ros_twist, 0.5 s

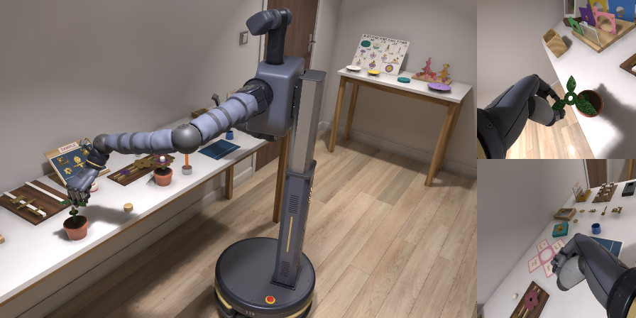R 423 -90 192, 87 10 -49, 4 -99 -13, 0, tips 21 44 81, 17 48 125, 7 44 75, -10 40 66, -22 39 59. L 534 653 168, 2 2 -100, -32 -95 -3, 10, tips 16 -28 124, 16 -62 126, 7 -45 63, -10 -43 56, -22 -42 51. Base. Camera -336 1563 1005, 27 -83 -49, -94 -34 4

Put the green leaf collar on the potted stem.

right_twist: {linear: {x: 0.000, y: 0.000, z: 0.000}, angular: {x: 0.00, y: 0.00, z: 0.00}}
right_gripper: {position: 0.000}
right_thumb: {thumb_x: 0.000, thumb_y: 0.000, thumb_z: 0.000}
right_index: {index_x: 0.000, index_y: 0.000, index_z: 0.000}
right_middle: {middle_x: 0.000, middle_y: 0.000, middle_z: 0.000}
right_ring: {ring_x: 0.000, ring_y: 0.000, ring_z: 0.000}
right_little: {little_x: 0.000, little_y: 0.000, little_z: 0.000}
left_twist: {linear: {x: 0.033, y: 0.007, z: -0.065}, angular: {x: -0.01, y: -0.06, z: -0.05}}
left_gripper: {position: 0.000}
left_thumb: {thumb_x: 0.000, thumb_y: 0.000, thumb_z: 0.000}
left_index: {index_x: 0.000, index_y: 0.000, index_z: 0.000}
left_middle: {middle_x: 0.000, middle_y: 0.000, middle_z: 0.000}
left_ring: {ring_x: 0.000, ring_y: 0.000, ring_z: 0.000}
left_little: {little_x: 0.000, little_y: 0.000, little_z: 0.000}
cmd_vel: {linear: {x: 0.000, y: 0.000}, angular: {z: 0.000}}
